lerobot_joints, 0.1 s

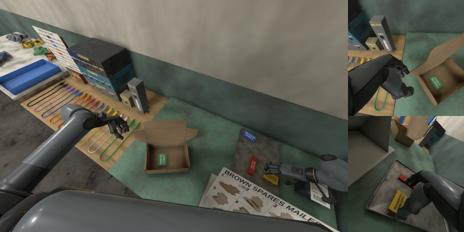R joints 0 74 -35 69 133 -53 -106, 337 -527 847, -1 0 -100, 47 88 -1, 89, tips 17 -6 124, 28 99 125, 6 99 125, -17 100 121. L joints -20 53 3 130 62 -71 38, 401 296 1040, -29 -44 -85, -94 -4 34, 38, tips 17 -20 123, 26 -74 125, 6 -74 124, -15 -74 121. Torso joints 843. Base. Camera 123 9 1590, 60 7 -80, 12 -99 0
{"right_j1.pos": -0.3, "right_j2.pos": 74.1, "right_j3.pos": -35.3, "right_j4.pos": 68.8, "right_j5.pos": 133.1, "right_j6.pos": -53.0, "right_j7.pos": -106.2, "right_grip.pos": 92, "right_thumb_x.pos": 17.0, "right_thumb_y.pos": -6.1, "right_thumb_z.pos": 123.9, "right_index_x.pos": 28.4, "right_index_y.pos": 99.0, "right_index_z.pos": 124.9, "right_middle_x.pos": 5.6, "right_middle_y.pos": 99.0, "right_middle_z.pos": 124.6, "right_ring_x.pos": -17.3, "right_ring_y.pos": 99.6, "right_ring_z.pos": 120.7, "left_j1.pos": -20.4, "left_j2.pos": 53.0, "left_j3.pos": 2.9, "left_j4.pos": 129.8, "left_j5.pos": 61.9, "left_j6.pos": -71.4, "left_j7.pos": 37.8, "left_grip.pos": 40, "left_thumb_x.pos": 16.9, "left_thumb_y.pos": -19.7, "left_thumb_z.pos": 123.4, "left_index_x.pos": 26.0, "left_index_y.pos": -74.0, "left_index_z.pos": 124.6, "left_middle_x.pos": 5.6, "left_middle_y.pos": -74.3, "left_middle_z.pos": 124.3, "left_ring_x.pos": -15.0, "left_ring_y.pos": -74.5, "left_ring_z.pos": 121.0, "t1.pos": 843.1, "forward.pos": 0.0, "left.pos": 0.0, "turn_left.pos": 0.0}

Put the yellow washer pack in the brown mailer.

{"right_j1.pos": 2.6, "right_j2.pos": 68.4, "right_j3.pos": -36.1, "right_j4.pos": 62.3, "right_j5.pos": 130.0, "right_j6.pos": -54.2, "right_j7.pos": -107.8, "right_grip.pos": 92, "right_thumb_x.pos": 17.1, "right_thumb_y.pos": -6.1, "right_thumb_z.pos": 124.0, "right_index_x.pos": 28.2, "right_index_y.pos": 98.9, "right_index_z.pos": 124.6, "right_middle_x.pos": 5.6, "right_middle_y.pos": 99.1, "right_middle_z.pos": 124.6, "right_ring_x.pos": -17.5, "right_ring_y.pos": 99.4, "right_ring_z.pos": 120.8, "left_j1.pos": -20.4, "left_j2.pos": 53.0, "left_j3.pos": 2.9, "left_j4.pos": 129.8, "left_j5.pos": 61.9, "left_j6.pos": -71.4, "left_j7.pos": 37.8, "left_grip.pos": 40, "left_thumb_x.pos": 16.9, "left_thumb_y.pos": -19.2, "left_thumb_z.pos": 123.6, "left_index_x.pos": 25.9, "left_index_y.pos": -73.4, "left_index_z.pos": 124.7, "left_middle_x.pos": 5.6, "left_middle_y.pos": -74.4, "left_middle_z.pos": 124.2, "left_ring_x.pos": -15.4, "left_ring_y.pos": -74.3, "left_ring_z.pos": 121.0, "t1.pos": 843.1, "forward.pos": 0.0, "left.pos": 0.0, "turn_left.pos": 0.0}
